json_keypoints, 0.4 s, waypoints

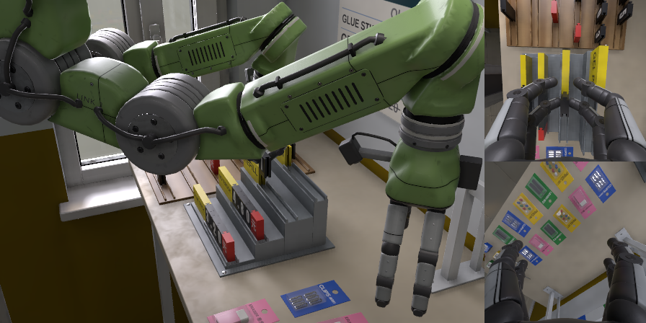R 337 -491 1051, 0 0 -100, 83 56 0, 126, tips 18 -74 147, 18 74 147, -18 74 147, -18 -74 147. L 432 -54 985, 5 28 -96, 98 -22 -1, 23, tips 19 20 147, 18 -20 146, -18 -13 145, -18 12 145. Base. Camera -81 -791 1429, 48 75 -46, 84 -55 -2
{"right": {"points": [337.0, -491.0, 1171.4, 276.2, -531.8, 1051.4, 397.5, -450.3, 1051.3], "thumb": [18.4, -73.8, 146.7], "index": [18.4, 73.7, 146.7], "middle": [-18.4, 73.7, 146.7], "ring": [-18.4, -73.7, 146.7]}, "left": {"points": [425.3, -87.0, 1100.6, 453.0, -58.4, 985.3, 410.8, -49.0, 985.6], "thumb": [18.6, 19.7, 146.7], "index": [18.4, -19.6, 146.4], "middle": [-18.4, -12.6, 145.1], "ring": [-18.4, 12.0, 144.9]}, "base": [0.0, 0.0, 0.000]}

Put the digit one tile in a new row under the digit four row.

{"right": {"points": [336.8, -490.9, 1171.4, 276.1, -531.6, 1051.5, 397.4, -450.1, 1051.4], "middle": [-18.4, 73.6, 146.7]}, "left": {"points": [425.7, -87.0, 1090.0, 453.6, -58.5, 974.7, 411.0, -49.1, 975.0], "thumb": [18.6, 19.8, 146.8], "index": [18.4, -19.9, 146.5], "middle": [-18.4, 3.1, 137.5], "ring": [-18.4, -3.6, 137.5]}, "base": [0.2, 0.0, 0.000]}
